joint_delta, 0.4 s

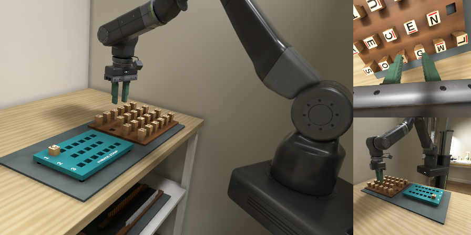R joints -26 58 59 0 63 9, 660 226 89, 0 0 -100, -30 95 0, 33. Torso joints 470. Base. Camera -258 613 403, 77 -54 -34, -53 -84 13

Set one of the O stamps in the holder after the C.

R558543439499516290500
